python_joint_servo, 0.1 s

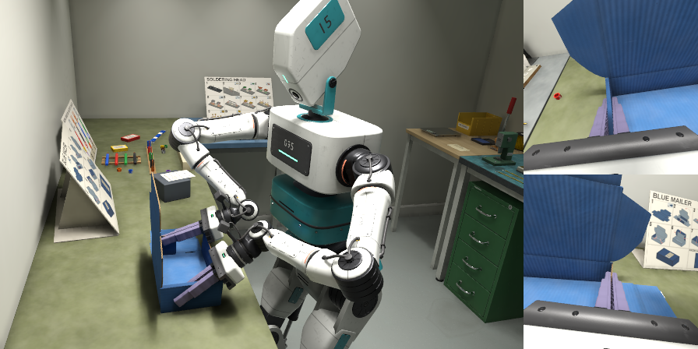R joints 90 6 -136 124 25 -115 150, 457 -140 875, 89 -29 -35, -31 -95 2, 2. L joints 64 46 -97 127 6 -71 87, 505 116 856, 79 -16 -59, -20 -98 -1, 9. Torso joints 343. Base. Camera 820 1014 1564, -47 -80 -36, -87 48 6
right.servo_j([1.566, 0.105, -2.377, 2.161, 0.432, -2.004, 2.613])
right.gripper.move(0.002)
left.servo_j([1.118, 0.794, -1.690, 2.210, 0.098, -1.247, 1.514])
left.gripper.move(0.009)
torso.move(0.343)
base.move(0.000, 0.000, 0.000)

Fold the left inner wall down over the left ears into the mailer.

right.servo_j([1.544, 0.090, -2.365, 2.116, 0.472, -2.006, 2.591])
right.gripper.move(0.000)
left.servo_j([1.121, 0.769, -1.690, 2.205, 0.117, -1.283, 1.509])
left.gripper.move(0.004)
torso.move(0.342)
